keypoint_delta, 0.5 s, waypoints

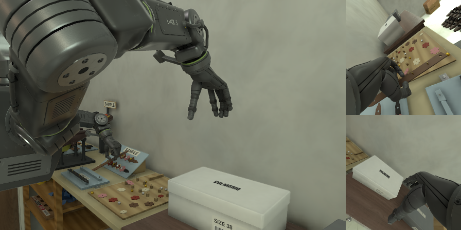R 78 76 614, 0 100 0, 73 0 68, 81, tips 13 -10 103, 18 89 104, 3 90 105, -11 90 102, -24 88 86. L -282 383 1214, 1 100 -1, -83 1 56, 6, tips 15 -25 90, 15 -51 92, 5 -37 56, -8 -35 50, -18 -34 45. Base. Camera 494, 0 13 99, 100 -2 0

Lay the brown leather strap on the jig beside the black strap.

R500500500 L427514500509500500486500495t501497499i501504499m500500500r500500500l500500500 B500500500
